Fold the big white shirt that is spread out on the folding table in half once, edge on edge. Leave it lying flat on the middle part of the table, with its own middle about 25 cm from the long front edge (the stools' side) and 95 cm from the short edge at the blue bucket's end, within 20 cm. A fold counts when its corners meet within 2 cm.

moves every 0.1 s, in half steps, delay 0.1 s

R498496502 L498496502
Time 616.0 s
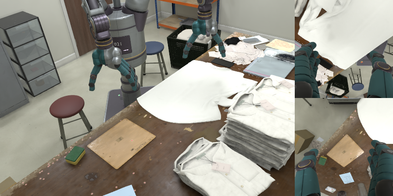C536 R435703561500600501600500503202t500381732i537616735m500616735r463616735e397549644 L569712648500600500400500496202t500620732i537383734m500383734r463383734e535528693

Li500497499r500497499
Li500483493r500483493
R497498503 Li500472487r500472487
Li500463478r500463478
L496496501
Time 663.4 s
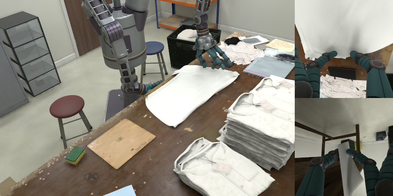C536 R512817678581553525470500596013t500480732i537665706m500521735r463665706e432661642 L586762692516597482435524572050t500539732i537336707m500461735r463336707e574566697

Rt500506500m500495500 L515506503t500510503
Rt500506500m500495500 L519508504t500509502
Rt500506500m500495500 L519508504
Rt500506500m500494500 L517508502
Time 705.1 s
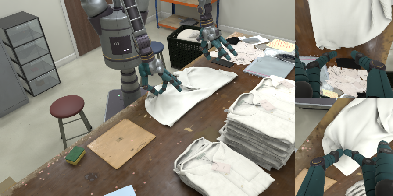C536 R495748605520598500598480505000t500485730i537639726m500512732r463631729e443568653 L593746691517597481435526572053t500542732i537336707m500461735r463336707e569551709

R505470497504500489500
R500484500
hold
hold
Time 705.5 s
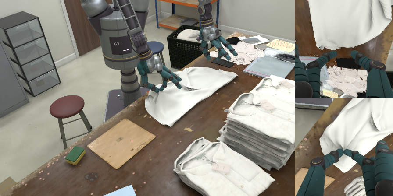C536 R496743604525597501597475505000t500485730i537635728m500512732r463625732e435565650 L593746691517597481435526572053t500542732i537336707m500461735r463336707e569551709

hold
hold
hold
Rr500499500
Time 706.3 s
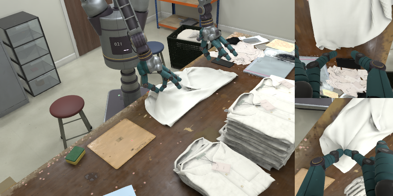C536 R496744604526597501597474505000t500485730i537635729m500512732r463624732e434565649 L593746691517597481435526572053t500542732i537336707m500461735r463336707e569551709

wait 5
R513496495
R530496489498500502500
R546498486
R549500483499500504500
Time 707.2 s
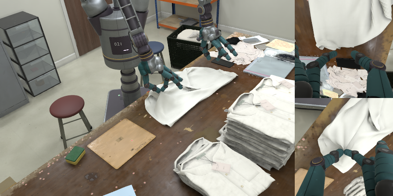C536 R499744603525597501597475505000t500485730i537635729m500512732r463624732e437566650 L593746691517597481435526572053t500542732i537336707m500461735r463336707e569551709

R549504481
R547506481497500503500
R545508480
R545510482498500500500e544546513
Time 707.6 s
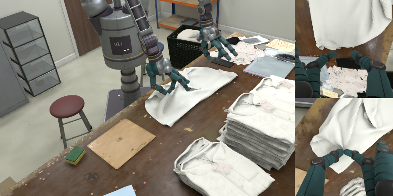C536 R509746599522598502597478505000t500485730i537635729m500512732r463624732e447573653 L593746691517597481435526572053t500542732i537336707m500461735r463336707e569550709

R541510481498500500500e539546510
R531510485
R519504492
hold
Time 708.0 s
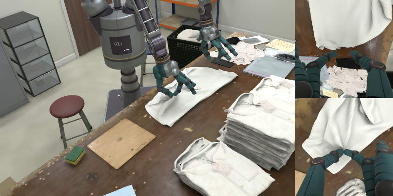C536 R518748595520598502598480505000t500485730i537635729m500512732r463624732e454581655 L594746691517597480435526572053t500542732i537336707m500461735r463336707e569550709

hold
hold
hold
hold
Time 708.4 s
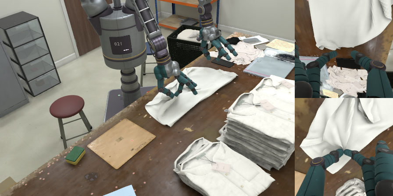C536 R518749595521598501598479505000t500485730i537635729m500512732r463624732e454581655 L593746691517597481435526572053t500542732i537336707m500461735r463336707e569550709

R498496498
R498496498
hold
hold
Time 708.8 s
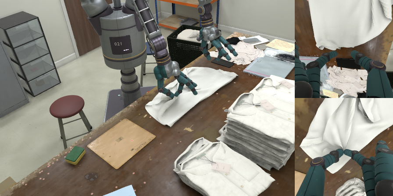C536 R518749594521598501598479505000t500485730i537635729m500512732r463624732e454581655 L593746691517597481435526572053t500542732i537336707m500461735r463336707e569550709

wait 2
R503512505
R508528510500502502500
R514542515
R516540515498504502500
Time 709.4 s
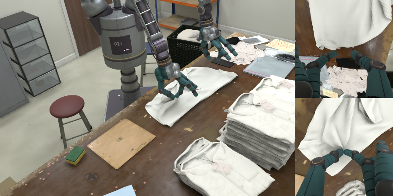C536 R520753596520598502598480504000t500485730i537635729m500512732r463624732e455584655 L593746691517597481435526572053t500542732i537336707m500461735r463336707e569550709

R511536514
R509528512
R503514505498502498500
hold
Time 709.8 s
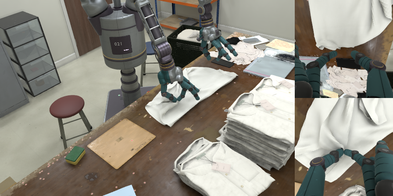C536 R523761598519598501598481503000t500485730i537635729m500512732r463624732e459591657 L593746691517597481435526572053t500542732i537336707m500461735r463336707e569550709

hold
R498496502
hold
hold
R498494500i500505497
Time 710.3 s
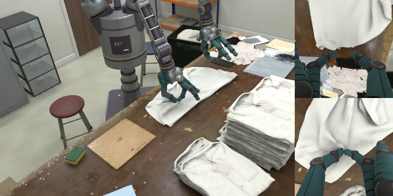C536 R523761598519598500598481502000t500485730i537635729m500512732r463624732e460591657 L593746691517597481435526572053t500542732i537336707m500461735r463336707e569550709

Rt500513494i500510493m500480490r500506497
R498492502t500497499i500512492m500499498r500520490
R498492502t500483501i500520486m500517502r500533480
R498492502t500479502i500519486m500522503
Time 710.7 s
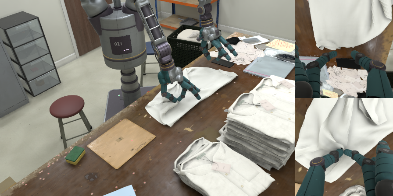C536 R523761598519598500598481502000t500484730i537640726m500512731r463636726e460591657 L593746691517597481435526572053t500542732i537336707m500461735r463336707e569550709

R497490503t500481502m500522503r500520485
R497478503t500490501i500507495m500511501r500511491
R495464503i500507495m500503500
R485458505500506502500t500499500i500506495
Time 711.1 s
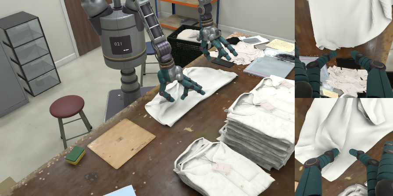C536 R523758598520598500598480502042t500464732i537654715m500534734r463662708e459589657 L593746691517597481435526572053t500542732i537336707m500461735r463336707e569550709

R474464510501512506500i500509492
R464476514502518508500
R460488515502520508500e525492529
R457498518502522510500e527500529
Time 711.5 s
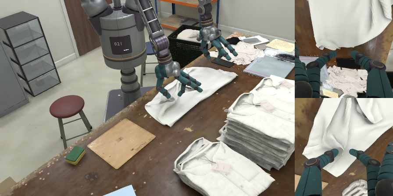C536 R517752600516599499598483492042t500464732i537661710m500534734r463663707e459581660 L593746691517597481435526572053t500542732i537336707m500461735r463336707e569550709

R457498518502522510500e525500527
R456496516502522510500
R456496516502520510500
R454498516502520510500i500503497
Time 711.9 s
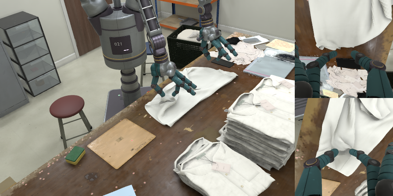C536 R508753603511599498597489476042t500464732i537662709m500534734r463663707e462578665 L593746691517597481435526572053t500542732i537336707m500461735r463336707e568550709

R459498517502520510500
R463498517502518510500
R472496512502514508500i500504496
R483498508
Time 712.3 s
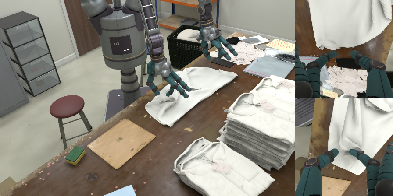C536 R500753606505600498593495463042t500464732i537661710m500534734r463663707e465577669 L593746691517597481435526572053t500542732i537336707m500461735r463336707e569550709

hold
Ri500505495
hold
hold
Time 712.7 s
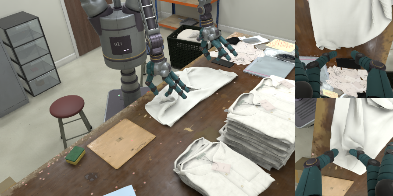C536 R499753606503600498592496462042t500464732i537661710m500534734r463663707e466577670 L593746691517597481435526572053t500542732i537336707m500461735r463336707e568550709

hold
R497496505
hold
hold
hold
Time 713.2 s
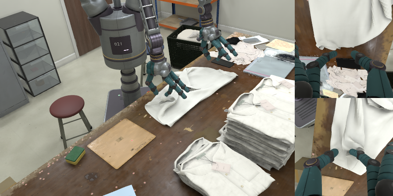C536 R499753607503600498592496462042t500464732i537661710m500534734r463663707e466577670 L593746691517597481435526572053t500542732i537336707m500461735r463336707e568550709

R499512504i500503497
R497528507t500505498i500502498m500492498r500498502
R495540507500500502500t500502500i500504497m500499500r500501500
R495540505t500504499i500504496m500496499r500500501
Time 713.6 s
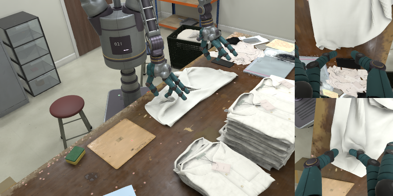C536 R499757607503600499592497462037t500465731i537659711m500531733r463663707e467579670 L593746691517597481435526572053t500542732i537336707m500461735r463336707e568550709

R497534505t500510498i500499500m500486496r500493506e512536497
R497524503t500501500i500502498m500499500r500499500
R498510502t500507499i500496504m500490498r500499501
R498502502t500496502i500504497m500508503r500511490
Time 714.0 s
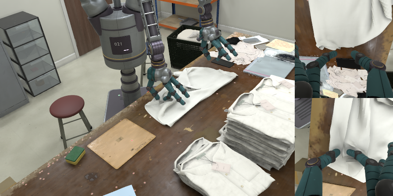C536 R499764608502600499592498462025t500471730i537662709m500524732r463656714e469586669 L593746691517597481435526572053t500542732i537336707m500461735r463336707e568550709

Ri500502498m500507503r500510491
Rm500509503r500506495
Rt500496501m500506502r500504496
Rm500505501r500502498
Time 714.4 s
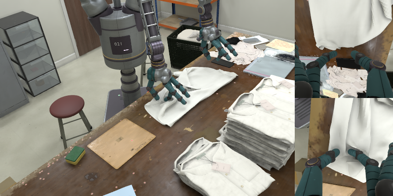C536 R499764608502600499592497462032t500469732i537664707m500529734r463663707e468586668 L593746691517597481435526572053t500542732i537336707m500461735r463336707e568550709

Rt500497500
Rm500504501
Rt500504500m500496500
hold
Rm500495500
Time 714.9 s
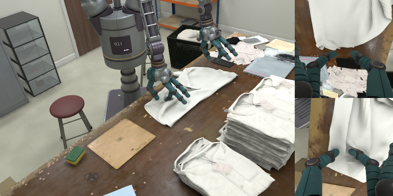C536 R499764608502600499592497462033t500468732i537664706m500530735r463665706e468586668 L593746691517597481435526572053t500542732i537336707m500461735r463336707e569550709

Rt500504500m500495500
Rt500504500m500495500
Rt500504500m500495500
Rt500504500m500495500
